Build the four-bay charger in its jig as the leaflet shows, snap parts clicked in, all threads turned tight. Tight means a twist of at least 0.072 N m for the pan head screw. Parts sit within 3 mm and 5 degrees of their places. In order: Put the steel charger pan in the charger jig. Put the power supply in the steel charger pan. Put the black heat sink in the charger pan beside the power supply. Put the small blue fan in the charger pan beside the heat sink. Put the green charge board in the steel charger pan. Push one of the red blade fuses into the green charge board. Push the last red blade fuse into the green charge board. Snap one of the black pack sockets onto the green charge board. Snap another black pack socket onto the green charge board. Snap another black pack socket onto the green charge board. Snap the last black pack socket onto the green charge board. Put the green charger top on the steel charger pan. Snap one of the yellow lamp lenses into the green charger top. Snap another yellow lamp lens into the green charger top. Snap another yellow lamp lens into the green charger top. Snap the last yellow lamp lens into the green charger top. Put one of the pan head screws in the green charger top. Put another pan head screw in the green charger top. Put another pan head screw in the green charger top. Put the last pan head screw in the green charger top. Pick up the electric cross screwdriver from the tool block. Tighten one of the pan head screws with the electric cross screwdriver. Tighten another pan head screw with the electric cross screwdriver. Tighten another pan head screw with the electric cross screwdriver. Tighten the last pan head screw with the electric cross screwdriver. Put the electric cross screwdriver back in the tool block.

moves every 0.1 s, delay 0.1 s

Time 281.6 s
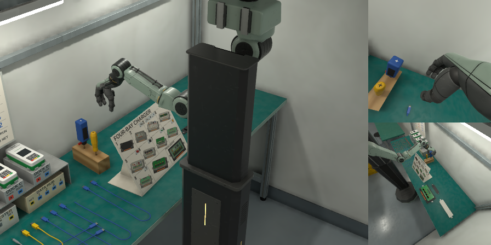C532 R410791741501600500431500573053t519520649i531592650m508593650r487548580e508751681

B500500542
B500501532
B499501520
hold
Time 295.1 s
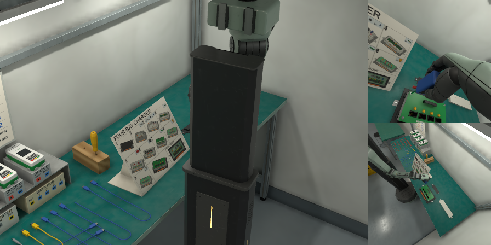C532 R524803774500600500428500570035t510529648i531579649m509585650r486552567e559772675

R501499501500495500500t523542485
R501498501500487500500
R501498501500483500500
R501497500500483500500
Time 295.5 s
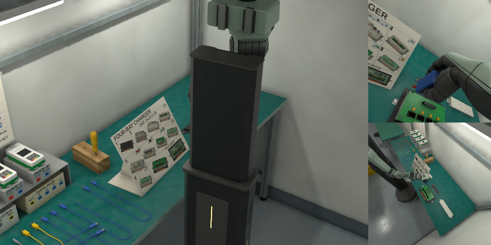C532 R524803774500600500418500558035t516528648i530581650m509584650r486552567e560770680

R500497500500484500500
R500497500500483500500i497478493m499481493
R500496499500483501500
R500494499500484501500t505542484i498476492m499484493
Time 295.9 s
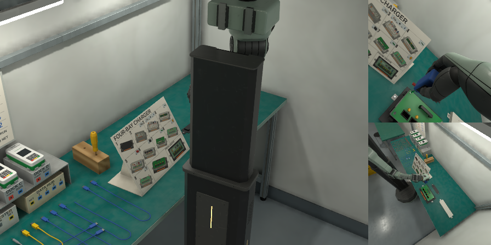C532 R524803774501600500405500533035t527528649i529583650m508580649r486552567e560768687

R501488499500491500500
R504483498500500500500t499541485m499487494
R512486491500511500500
R520491485499520500500t497541485
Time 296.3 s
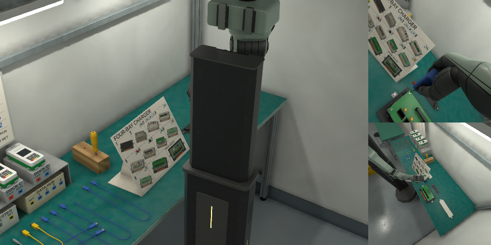C532 R525798773500600501403500525034t530528649i529584650m507579649r486552567e561768687

R527495481499525500500
R530498479499528499500
R528501480499526499500t498541485
R523504484499522499500
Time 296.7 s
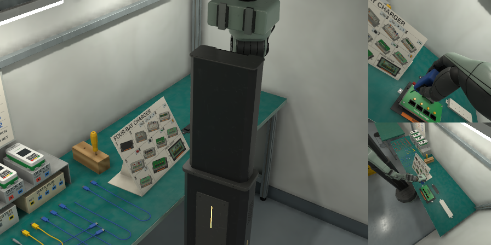C532 R537796765501600499420501560035t526528649i529584650m507581649r486552567e563773670

R513507490499514499500
R505509496
R501506499500501499500t500540485i499476492m500483493
R500502500
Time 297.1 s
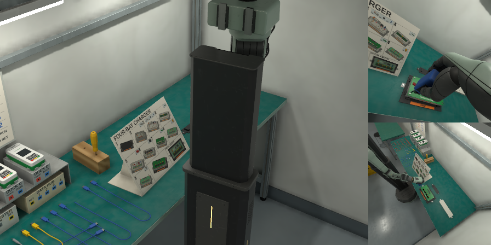C532 R543799761501600498431502572035t523528649i529583650m507582650r486552567e563774664

hold
R500499500500499500500
hold
Rt501541485i497478493
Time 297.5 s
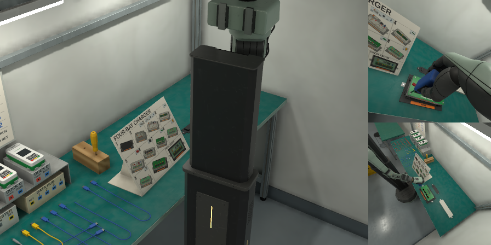C532 R543800761501600499431502572035t521528649i531583650m508582650r486552567e563774664

hold
hold
R500500500
R500502501
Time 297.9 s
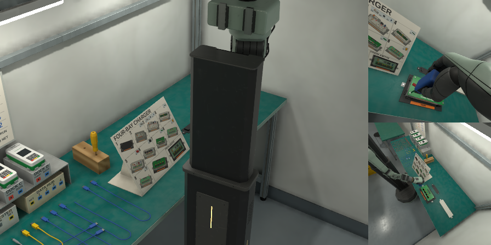C532 R543800762501600499431502572035t520528649i530583650m507583650r486552567e563774664

R500504501
R500505501
R500505500
R500505499
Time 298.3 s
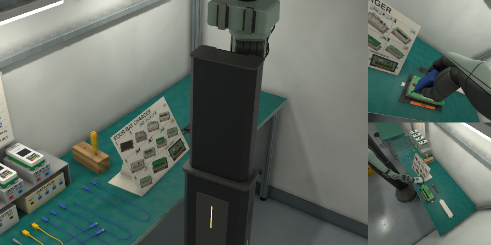C532 R543802762501600499431502572035t520528649i530583650m507583650r486552567e563774664

R500507499
R500508499
hold
R500508500
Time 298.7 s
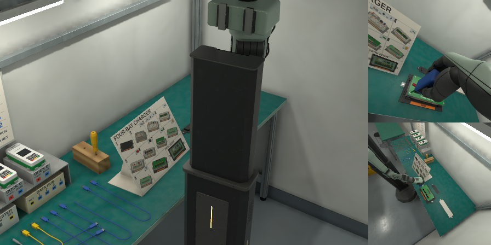C532 R543802762501600499431501572035t519529648i530583650m507583650r486552567e563774664

hold
R500508499
hold
R501508499499501500500
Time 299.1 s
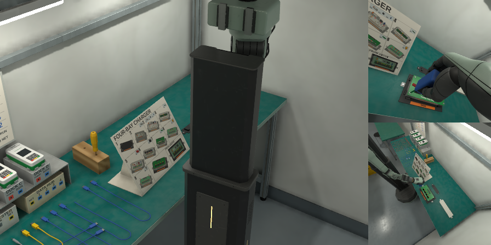C532 R542802762501600499431501572035t518529648i530583650m507583650r486552567e563774664

hold
R500508499
hold
R500508499
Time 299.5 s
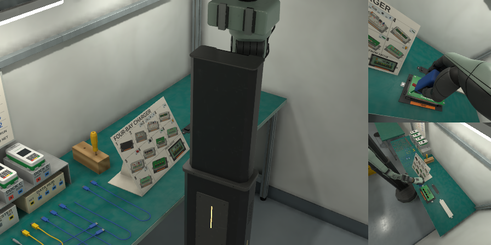C532 R542802762501600499431501573035t518529648i530583650m507583650r486552567e563774664

hold
R501508499
hold
R500508499
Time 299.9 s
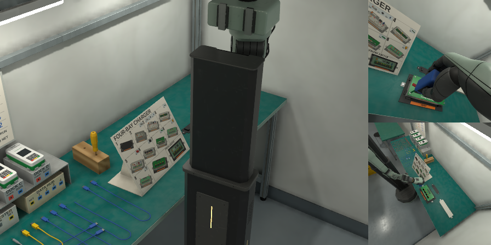C532 R543802762501600499431501573035t518529648i530583650m507583650r486552567e563774664

hold
R500509499
R500509499500501500500
hold
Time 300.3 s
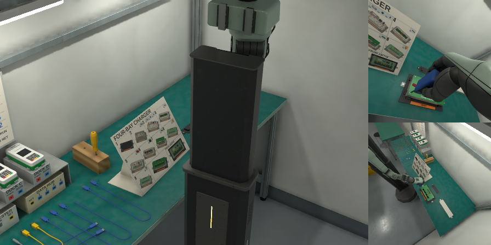C532 R542803762501600499431501573035t518529648i530583650m507583650r486552567e563774663

hold
hold
hold
Rt505540486m500480492
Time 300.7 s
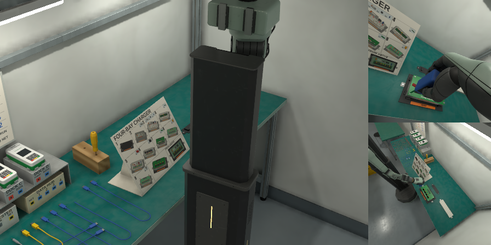C532 R542803762501600499432501573035t518529648i530583650m507584650r486552567e563774663

R501508499499501500500
hold
R500507499
hold
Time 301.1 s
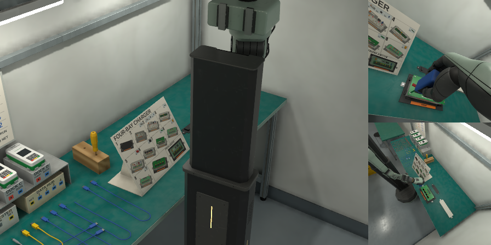C532 R543803762501600499432501574035t513528648i531580649m509584650r486552567e563774663

Rt515542486i498483495
Rt518543485i498486495
R500500501500500500500t519543485
R500500501
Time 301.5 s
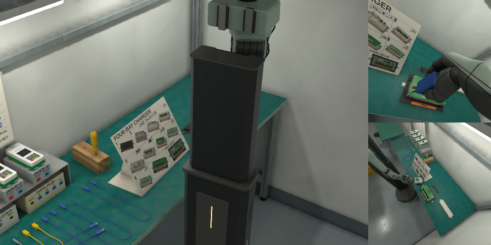C532 R542803762501600499431501572034t509527648i531577649m510584649r486553567e563774664

Rt520543485m497479492
hold
Rt522543485i497485495
R500500501500501500500
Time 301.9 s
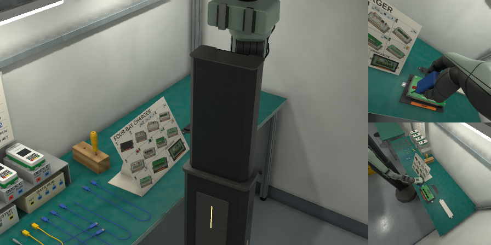C532 R542803762500600498430501571034t510527648i531578649m510584649r486552567e563774664

R500499501500494500500t523544484
R499498501500486500500
R499498500500483500500
R499497500501483500500t519543484i497482494
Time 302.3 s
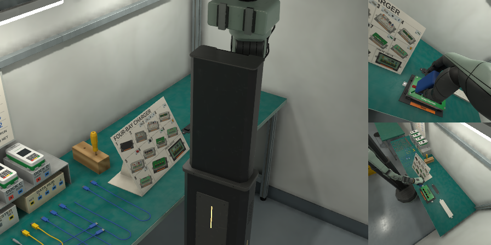C532 R542803762501600498419502559035t517527649i531580650m509583649r486552567e564773669

R498497500500483500500
R498496500500483500500t512543484i497479493m498481492
R499496499500482501500
R500493499500484501500t505542484i497477493m499484493
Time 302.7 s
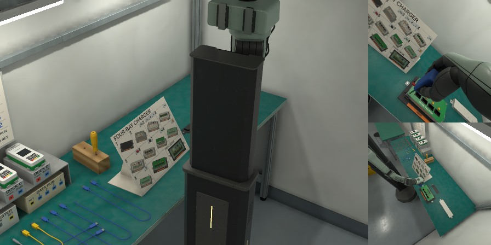C532 R542803762502600499406502534035t528528649i530583650m507580649r486552567e565771677

R501487501500491500500t501542485
R505485506500499500500
R514486519500503500500t498541485m500486494
R523491530500505500500
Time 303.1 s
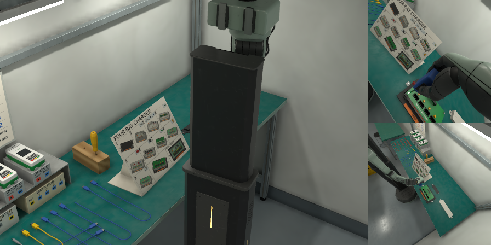C532 R543798764502600500403502523034t530528649i529584650m507579649r486552567e566769684

R528495538500506500500t497541485
R530498541500506500500
R530499542501506500500t497541485
R530499541501507499500
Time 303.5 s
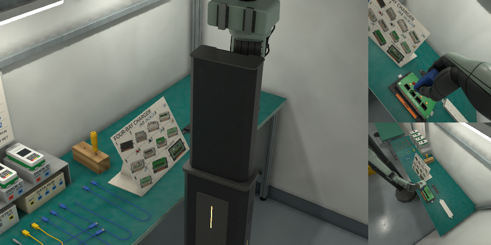C532 R556796782501600499405501531035t526528649i529584650m508581649r486552567e572762698

R530498540501507499500
R530498540501506499500t499540485m499483493
R528500537502506499500
R523503531502505500500
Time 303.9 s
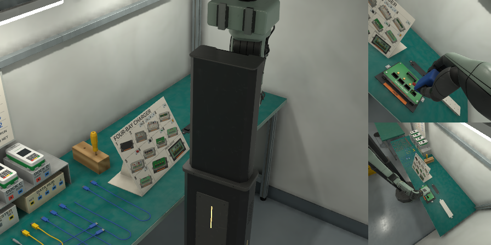C532 R569796800502600499409502541035t523528649i530583650m507582649r486552567e578752712

R514507518
R505507507501501499500
R500505501
Rt500540485i499477493
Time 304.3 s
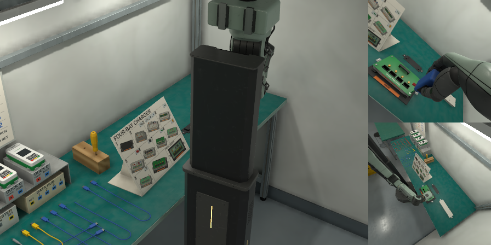C532 R574799807501600499410502544035t522529649i530583650m507582649r486552567e580749715

hold
hold
hold
hold
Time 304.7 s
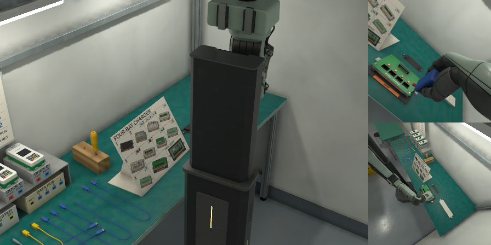C532 R574800807502600500410502544035t519529649i531583650m507583650r486552567e580749715

hold
R498499500
R497500500
R498501500
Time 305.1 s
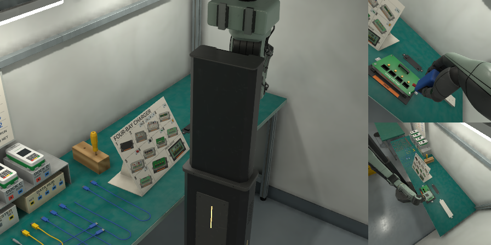C532 R573800807502600500410502544035t519529649i531583650m507583650r486552567e580749715

R499501500
R500500500
hold
hold
R500499499
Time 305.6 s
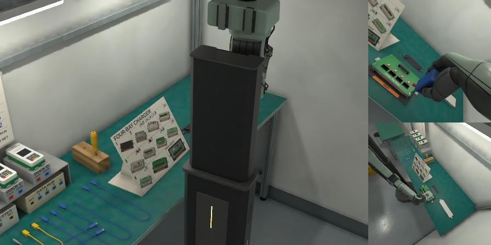C532 R573801807502600500410502544035t519529649i531583650m507583650r486552567e580749715

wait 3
R500502500
R500505499
R500505499
R500506499
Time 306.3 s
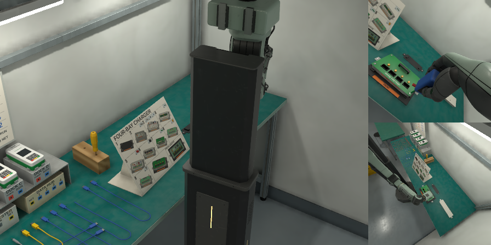C532 R573802807502600500410502544035t519529649i531583650m507583650r486552567e580749715

R500507499m500480492
R500508499
hold
R500508499
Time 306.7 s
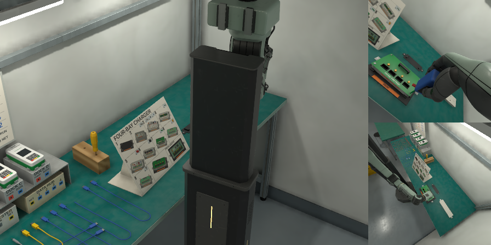C532 R573802807502600501410501544035t518528648i531582650m508583650r486552567e580749715

R500509499
hold
hold
R500509499
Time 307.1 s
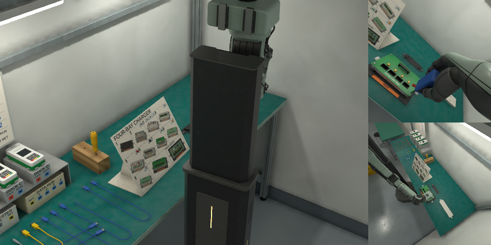C532 R573802807502600501410501544035t517528648i531582650m509584650r486552567e580749715

R500509499500501500500
Rt506540486i497479494
hold
R500509499
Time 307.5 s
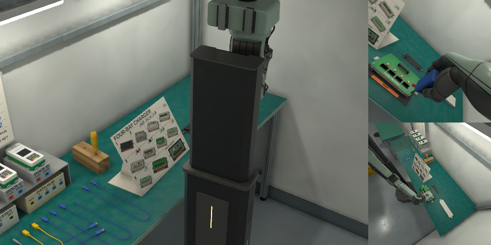C532 R573802807502600501410501545035t517528648i531582650m509584650r486552567e580750715

hold
R500509499
hold
R500509499
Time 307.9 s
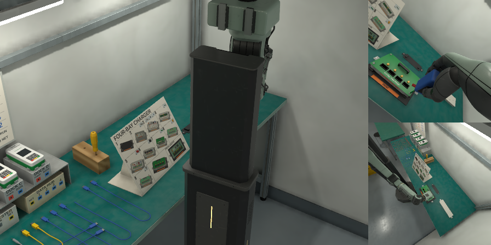C532 R573803807502600501410501545035t518528648i531582650m509583650r486552567e580750715

R500509499499501500500t507540486
hold
R500509499
hold
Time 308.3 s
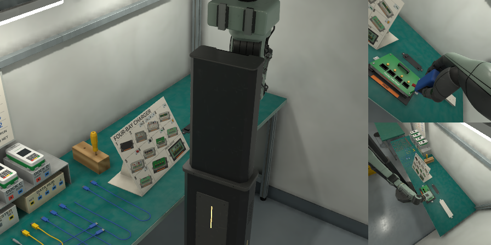C532 R573803807502600501411501545035t519528648i531582650m509583649r486552567e580750715

hold
hold
hold
hold
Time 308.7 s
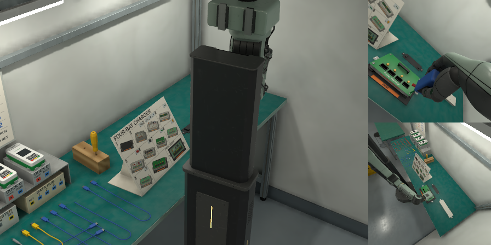C532 R573803807502600501411501545035t519528648i531582650m509583649r486552567e580750715

hold
hold
hold
R500508499499501500500t511541486
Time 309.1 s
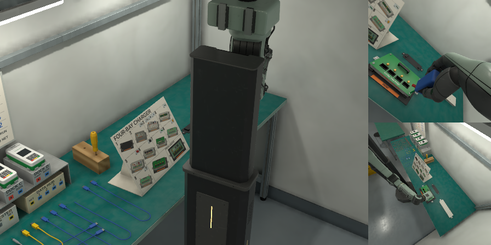C532 R573803807502600501411501545035t514528648i531580650m509584650r486552567e580750715

hold
Rt517542485i497484494
R500500502500500500500t520543485i497485495m497479492
hold
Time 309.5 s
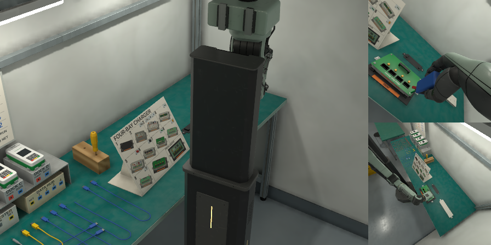C532 R573803807502600500410501544035t510527648i531577649m510584649r486552567e580749715

hold
Rt521543485
hold
R500500500500499500500t522544484
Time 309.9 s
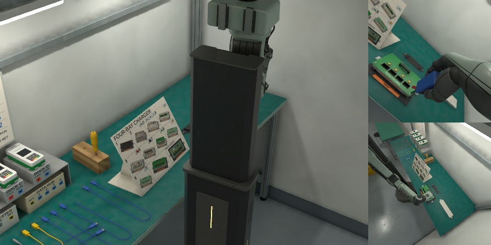C532 R573803807502600500409501542035t511527648i531578649m509584649r486552567e580749716

R500499500501492500500
R500498500501486500500t522544483i497483494
R499498499500483500500
R499497498500482500500
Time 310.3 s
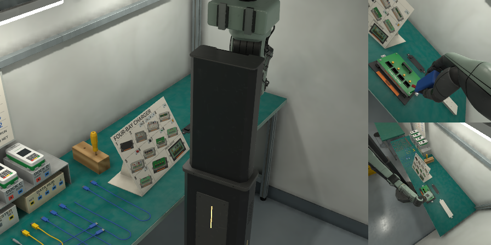C532 R573803807502600501403501526035t518527649i531581650m508583649r486552567e582743722

R499497499500483500500t514543484i497479493
R499496499500483500500
R500495499500482500500t506542485m499483493
R500491500500487500500
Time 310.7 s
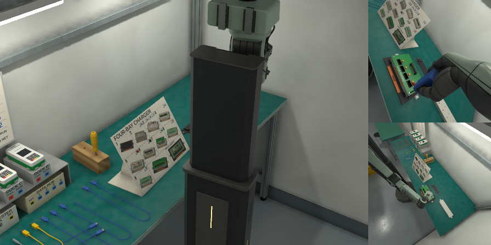C532 R573803807501600501400501497034t530528649i530583650m508579649r486552567e582732730

R499485500t499541485i498476493
R495485502500506500500
R489488507500517500500t497541485m500486493
R484493511500525501500
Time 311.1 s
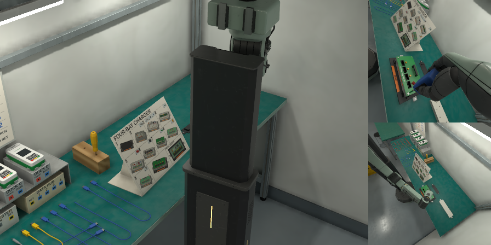C532 R571797808501600502400502496034t530528649i530584650m507579649r486552567e581734729

R480497514500529501500t497541485
R479498515501531501500
R479499515501532501500t498540485m499484493
R480500514501531501500
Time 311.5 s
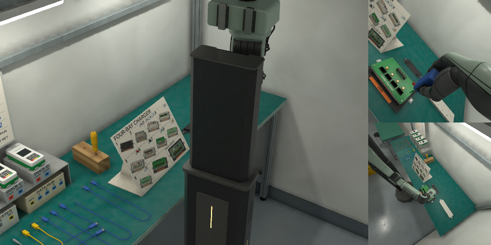C532 R563796814501600501408501540035t526528649i530584650m508581649r486552567e575745721

R482502513501529500500
R486504510501522500500t499540486
R492507506501512500500
R498508502501505500500
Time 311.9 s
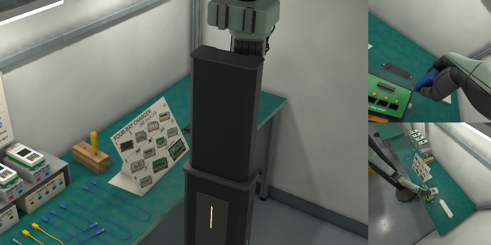C532 R555798819501600501429500571035t523528649i530583650m507582649r486552567e570750716

R500504500
Rt501541485i499478493
hold
hold
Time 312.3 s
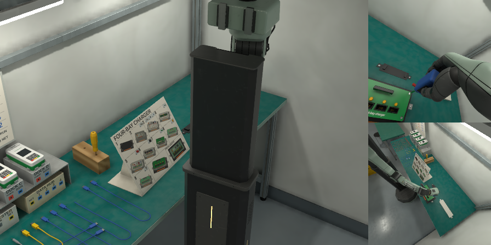C532 R555800819501600501431499572035t521528649i531582650m507582649r486552567e570751715

hold
hold
hold
R501501499
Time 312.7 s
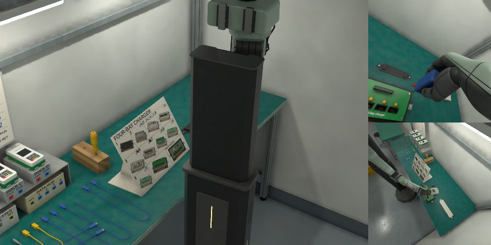C532 R555800819501600501431499572035t519528649i531582650m508583649r486552567e570751715

R501504499
R500505499
R500504500
R500504500
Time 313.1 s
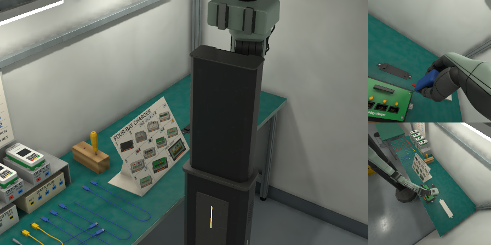C532 R555802819501600501431499572035t519528649i531582650m508583649r486552567e570751715

R500506499
R500508499
R500509500
R500509500
